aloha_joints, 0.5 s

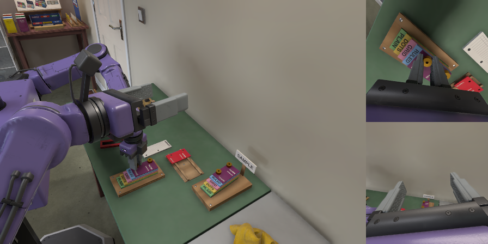R joints 115 100 117 134 78 56 0, 427 -296 488, 93 36 -7, 36 -91 20, 94. L joints 107 13 72 103 79 87 -170, 401 -35 62, 0 0 -100, 76 65 0, 19. Torso joints 666. Base. Camera 312 -662 708, 32 74 -59, 93 -37 4
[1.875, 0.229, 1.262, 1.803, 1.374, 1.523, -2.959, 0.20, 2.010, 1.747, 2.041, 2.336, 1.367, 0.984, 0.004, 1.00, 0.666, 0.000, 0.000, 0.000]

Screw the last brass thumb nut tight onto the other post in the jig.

[1.841, 0.239, 1.293, 1.803, 1.329, 1.559, -2.140, 0.35, 2.010, 1.747, 2.041, 2.336, 1.367, 0.984, 0.004, 1.00, 0.666, 0.000, 0.000, 0.000]
